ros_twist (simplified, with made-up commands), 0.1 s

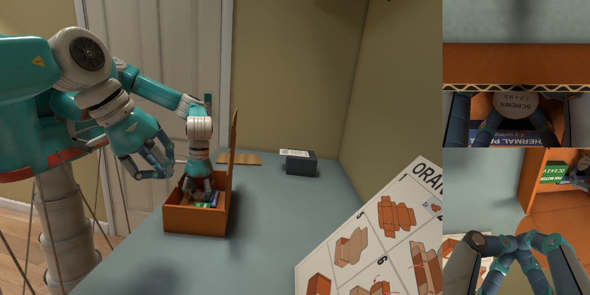R 442 -175 203, 38 37 -85, 48 70 52, 0, tips 0 -6 119, 7 0 121, 0 4 120, -8 0 121. L 433 75 15, -1 -1 -100, -75 66 0, 38, tips 0 25 123, 25 0 123, 0 -27 122, -26 0 122. Base. Camera 605 -529 373, -16 94 -30, 98 18 2

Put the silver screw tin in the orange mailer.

right_twist: {linear: {x: 0.000, y: 0.000, z: 0.000}, angular: {x: 0.00, y: 0.00, z: 0.00}}
right_gripper: {position: 0.000}
right_thumb: {thumb_x: 0.000, thumb_y: -0.092, thumb_z: 0.048}
right_index: {index_x: 0.128, index_y: 0.000, index_z: 0.095}
right_middle: {middle_x: 0.000, middle_y: 0.128, middle_z: 0.106}
right_ring: {ring_x: -0.136, ring_y: 0.000, ring_z: 0.095}
left_twist: {linear: {x: 0.000, y: 0.000, z: 0.000}, angular: {x: 0.00, y: 0.00, z: 0.00}}
left_gripper: {position: 0.023}
left_thumb: {thumb_x: 0.000, thumb_y: 0.000, thumb_z: 0.000}
left_index: {index_x: 0.000, index_y: 0.000, index_z: 0.000}
left_middle: {middle_x: 0.000, middle_y: 0.000, middle_z: 0.000}
left_ring: {ring_x: 0.000, ring_y: 0.000, ring_z: 0.000}
cmd_vel: {linear: {x: 0.000, y: 0.000}, angular: {z: 0.00}}
